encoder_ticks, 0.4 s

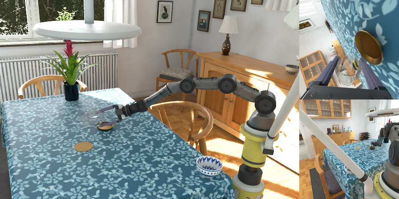R joints 6 71 20 38 -55 -30 -19, 810 8 68, 89 31 -33, -43 36 -83, 67. Camera 221 1276 722, 23 -91 -36, -96 -26 5
2120,2859,2281,2478,1423,1709,1832,67

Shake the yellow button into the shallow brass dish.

2151,2857,2294,2484,1433,1637,1843,57
